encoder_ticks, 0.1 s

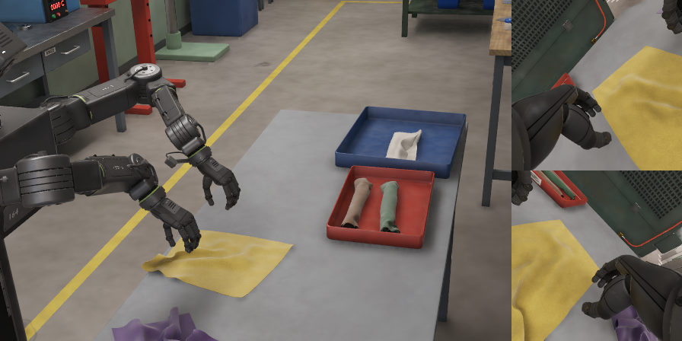R joints 109 10 -113 108 62 -72 105, 485 48 920, 1 0 -100, 100 3 1, 36, tips 12 15 105, 18 64 106, 3 63 105, -11 64 102, -23 66 92. L joints 106 69 -113 123 59 -56 56, 498 253 918, 1 0 -100, -99 15 -1, 36, tips 12 -15 104, 17 -64 105, 3 -64 105, -11 -64 102, -23 -65 92. Torso joints 658. Base. Camera 1126 -1219 1757, -30 85 -43, 95 31 -5
3284,2166,767,3282,2759,1229,3241,36,12,15,105,18,64,106,3,63,105,-11,64,102,-23,66,92,3250,2838,768,3446,2723,1416,2683,36,12,-15,104,17,-64,105,3,-64,105,-11,-64,102,-23,-65,92,658,0,0,2048

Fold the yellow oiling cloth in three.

3271,2152,752,3204,2767,1247,3223,36,13,15,105,18,63,106,3,63,105,-11,63,102,-23,66,92,3248,2772,750,3345,2758,1466,2645,37,12,-15,104,17,-63,105,3,-64,105,-11,-64,102,-23,-65,92,657,0,0,2048
